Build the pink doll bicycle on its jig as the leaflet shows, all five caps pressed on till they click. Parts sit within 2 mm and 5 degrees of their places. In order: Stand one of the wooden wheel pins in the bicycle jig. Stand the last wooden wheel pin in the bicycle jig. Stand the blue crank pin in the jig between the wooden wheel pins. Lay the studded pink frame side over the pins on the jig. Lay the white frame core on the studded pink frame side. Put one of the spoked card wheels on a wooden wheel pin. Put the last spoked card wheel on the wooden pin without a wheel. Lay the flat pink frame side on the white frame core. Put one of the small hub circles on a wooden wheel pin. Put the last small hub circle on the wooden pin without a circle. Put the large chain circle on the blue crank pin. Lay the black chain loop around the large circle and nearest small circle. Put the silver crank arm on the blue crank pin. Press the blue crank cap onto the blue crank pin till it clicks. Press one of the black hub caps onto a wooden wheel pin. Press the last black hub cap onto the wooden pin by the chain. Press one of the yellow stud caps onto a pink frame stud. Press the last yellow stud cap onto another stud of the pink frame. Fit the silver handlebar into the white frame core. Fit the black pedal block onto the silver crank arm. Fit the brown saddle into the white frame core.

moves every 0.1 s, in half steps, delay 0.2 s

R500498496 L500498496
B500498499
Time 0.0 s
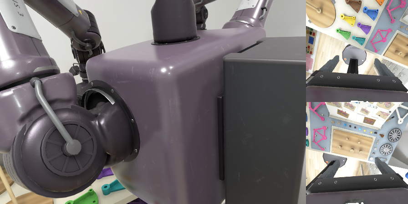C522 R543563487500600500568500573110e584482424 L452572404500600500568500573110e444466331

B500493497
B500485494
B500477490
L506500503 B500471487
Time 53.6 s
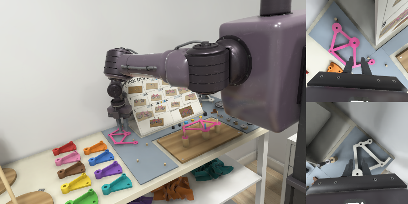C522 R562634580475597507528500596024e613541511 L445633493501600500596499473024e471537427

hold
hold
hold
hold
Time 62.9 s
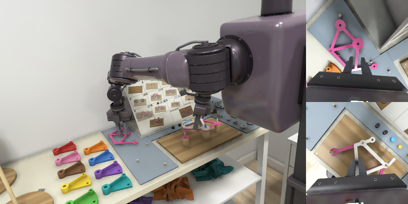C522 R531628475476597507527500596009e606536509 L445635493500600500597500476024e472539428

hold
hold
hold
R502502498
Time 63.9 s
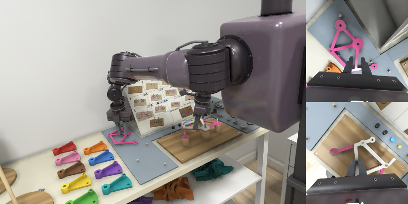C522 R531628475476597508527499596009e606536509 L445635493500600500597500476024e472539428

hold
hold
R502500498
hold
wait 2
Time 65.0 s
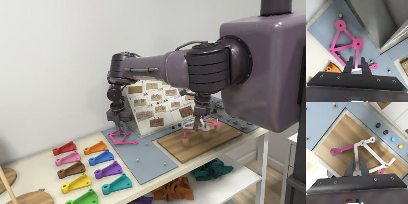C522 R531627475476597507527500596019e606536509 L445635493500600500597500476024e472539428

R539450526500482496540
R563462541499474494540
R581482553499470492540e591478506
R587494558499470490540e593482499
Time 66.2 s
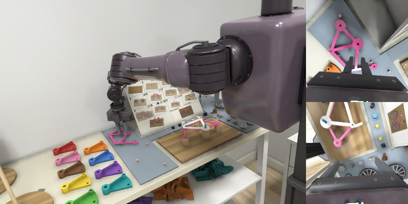C522 R575618506490599497471500596110e654527505 L445635493500600500597500476024e472539428

R572534552505470491500e523512489
R551562536505470493500e502514500
R524578517505472493500
R509568505505478493500
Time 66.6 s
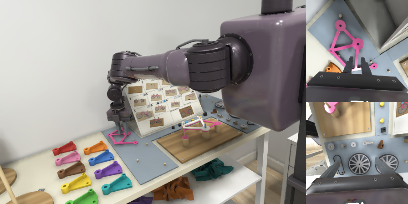C522 R591624519496600498450500587110e660529502 L445635493500600500597500476024e472540428

R502548498504486496500
R500522496
hold
R500498498
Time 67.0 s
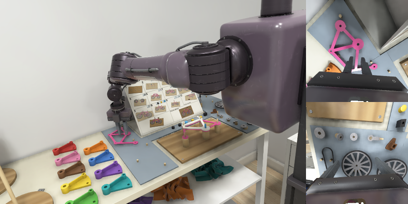C522 R593637520501600500438501578110e656532504 L445635494500600500597500476024e472539428

hold
R500498498502500500500
R500496496505500493500
R499494494511500487500
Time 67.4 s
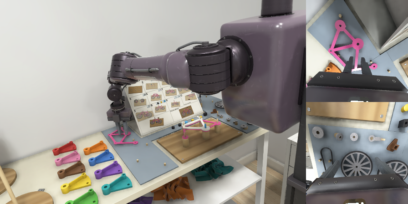C522 R593637521500600500438500578110e656532504 L445635494500600500597500476024e472539428

R499494492512500483500
R499496494512500481500
R502506496509500487500
R502516498
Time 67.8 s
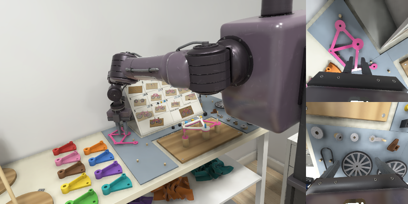C522 R593636520511599507438501578110e648531507 L445635493500600500597500476024e472539428

R502518498
R504514500
R511506505
R517498510
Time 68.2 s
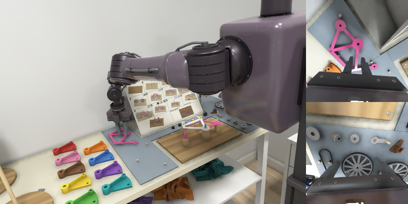C522 R593640520514598510438501579110e646533508 L445635494500600500597500476024e472539428

R517494512
R513496511
R509496505
hold
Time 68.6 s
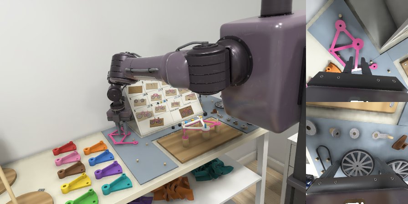C522 R597640522514598510438501579110e649533507 L445635493500600500597500476024e472539428

R500498498
R500498498500500500460
R500498498500500500460
R500498498500500500460
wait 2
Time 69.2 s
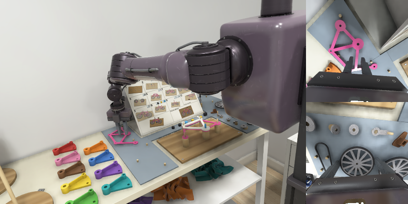C522 R597640523514598510438501578110e650532507 L445635494500600500597500476024e472539428

R500500498500500500490
R500498498500500500490
R500490498500500500490e498494500
R502482498e498486500
R502474496
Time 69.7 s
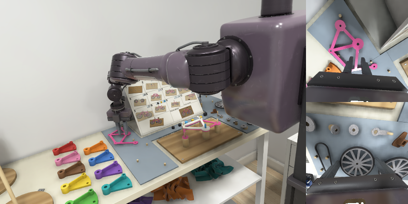C522 R597639523514599509438502578107e650532507 L445635493500600500597500477024e472539428

R500472496
R500482498
hold
hold
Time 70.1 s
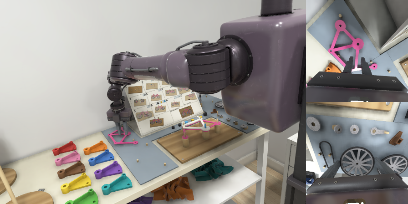C522 R597634523514599510438501578107e651530506 L445635493500600500597500476024e472539428

R500498498
hold
hold
R498498496
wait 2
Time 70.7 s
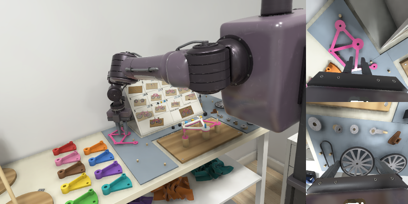C522 R597634523514598509438502578107e651529506 L445635493500600500597500476024e472539428

hold
R493472491500500502500
R482448482
R458444465498500502500
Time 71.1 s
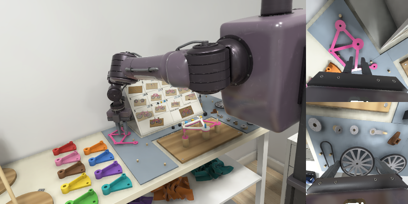C522 R597634522514599509438502578107e651529506 L445635494500600500597500476024e472539428

R436450447496500504500e451472514
R422460436e425460517
R418472433496500502500e415466516
R416478433496500504500e413470510
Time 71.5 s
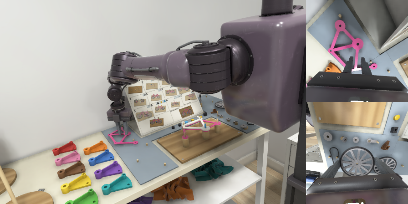C522 R586622514511599508438500579107e642522508 L445635494500600500597500477024e472539428

R416480433496500504500e412474506
R418482433496500504500e407474499
R416484431496500504500e407476493
R418488433496500504500e412488490
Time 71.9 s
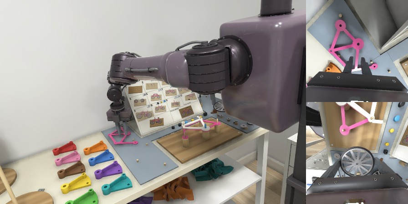C522 R567617499509599506438501579107e623516509 L445635493500600500597500476024e472539428

R418494433497500506500e414502486
R416498433497500506500
R416500431
R416502433496500504500
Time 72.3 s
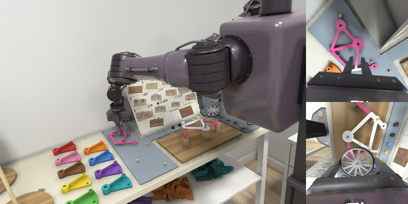C522 R548616484506600504438500579107e604515506 L445635493500600500597500476024e472539428

R418506433497500506500
R420508433e421518463
R424510436498500504500e425514456
R438512449496500504500e444516464
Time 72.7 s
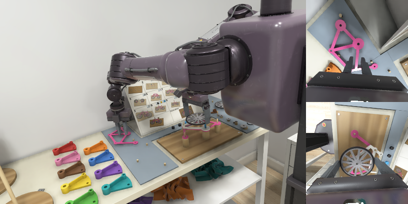C522 R529617469503600502438500579107e585519499 L445635493500600500597500476024e472539428

R458514465
R480514484
R498512496
R504508500
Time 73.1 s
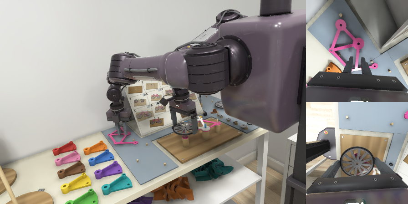C522 R516620459501600500438501579107e575522493 L445635493500600500597500476024e472539428

R504504500
hold
hold
hold
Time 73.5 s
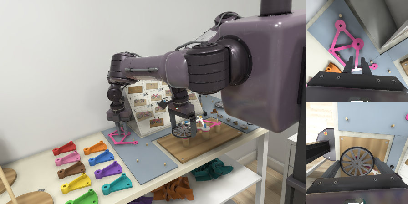C522 R516622460501600500438500579107e575523493 L445635493500600500597500476024e472539428

hold
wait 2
R506500501
hold
hold
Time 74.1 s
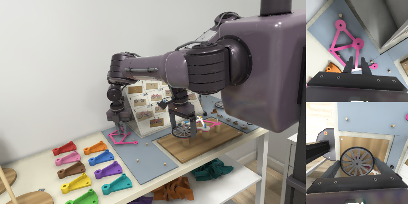C522 R516622460501600500438500579107e575523493 L445635493500600500597500476024e472539428

hold
hold
R504500498500500502500
R504504498
R504508500
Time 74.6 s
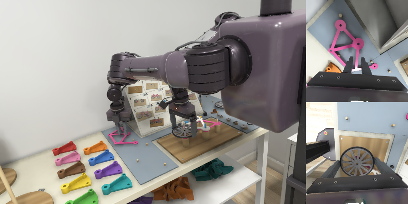C522 R517622460500600500438500579107e576523493 L445635493500600500597500476024e472539428

R502508500
R502506498
hold
hold
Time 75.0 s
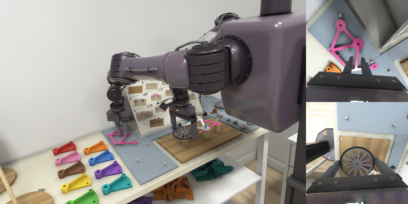C522 R517624460500600500438500579107e575524493 L445635493500600500597500476024e472539428

hold
hold
R502504500
R502508500
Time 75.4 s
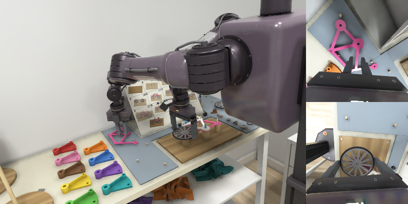C522 R517624459500600500438500579107e575524493 L445635493500600500597500476024e472539428

R504510500
R504510500
R502510500
R502510500
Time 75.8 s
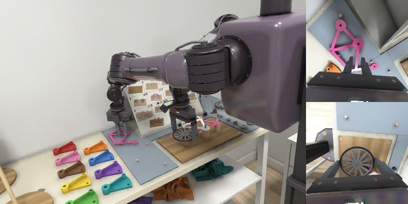C522 R517626460500600500438500579107e575525493 L445635493500600500597500476024e472539428

R502508500
R502504500
hold
R504500500
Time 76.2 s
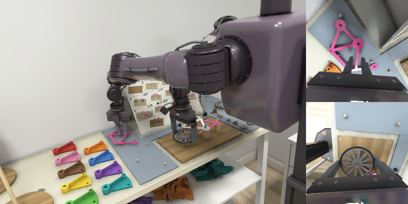C522 R517628460500600500438500579107e575527493 L445635493500600500597500476024e472539428

hold
R504500500500500500510
hold
R500500498
R493500493
R488498485
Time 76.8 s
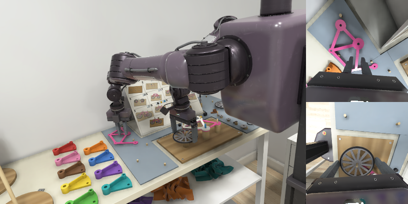C522 R517628460500600500438500579110e574527493 L445635493500600500597500476024e472539428

R484496484
R486490487
R495482493
R507474507
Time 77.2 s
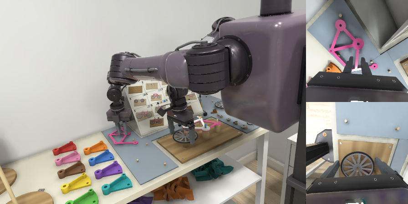C522 R513628457500600500438500579110e571527490 L445635493500600500597500476024e472539428

R528472535500506500500e531478525
R548472563500510500500e553474540
R557470578500512500500e570476548
R562470583500512500500e576480546
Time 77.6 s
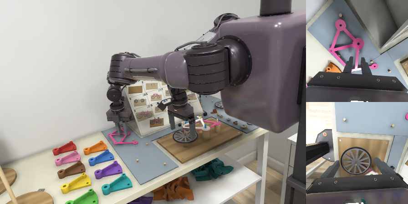C522 R518622464500600500441500581110e578522495 L445635493500600500597500477024e472539428

R562474583500512500500e579484541
R562480585500514500500e578484533
R564486585500514500500e578488527
R564488587500514500500e577492523
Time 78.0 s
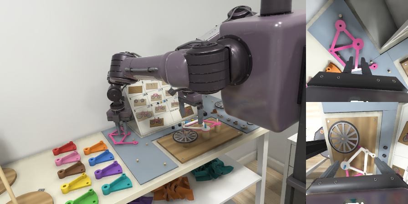C522 R531617483500600500450500586110e596518505 L445635493500600500597500476024e472539428

R564494587500512500500e573496518
R564500587500512500500e566500513
R564506587500514500500e561504509
R564510587500514498500
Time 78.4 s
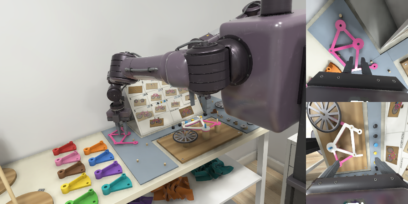C522 R545615503500600500458500591110e614517509 L445635493500600500597500476024e472539428

R562516585502514498500
R562522583502514500500
R562528583500514500500
R562532583500514500500e520514502
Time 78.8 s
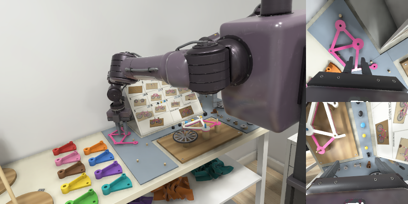C522 R559619522500600500468500595110e626519510 L445635493500600500597500476024e472539428

R558536582502512500500e514518502
R556538580502512500500e513536505
R555542574502514500500e509544505
R550538567502512500500
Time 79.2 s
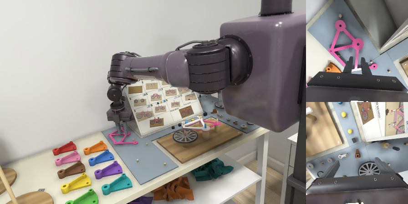C522 R572627541500600499478501598110e631524510 L445635494500600500597500476024e472539428

R540528550502508500500
R524518531500506500500
R512506513
R502500500502500500500
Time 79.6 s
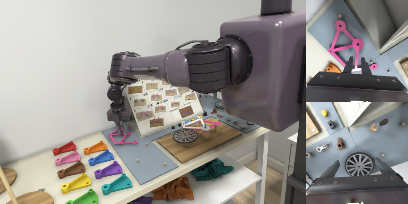C522 R580634553500600499485501599110e632530511 L445635494500600500597500476024e472539428

hold
hold
hold
hold
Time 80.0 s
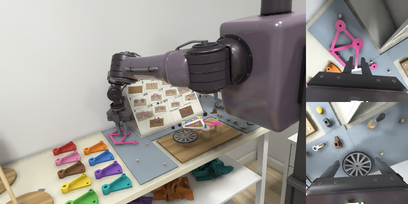C522 R581635554500600500485500599110e632530511 L445635494500600500597500476024e472539428

R498498496
hold
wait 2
R502508496
R502516496
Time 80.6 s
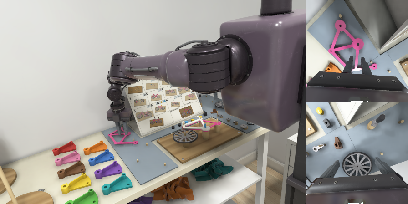C522 R580635553500600500485500599110e632530511 L445635494500600500597500476024e472539428

R502518498
R502516498
R512508499
R522500499
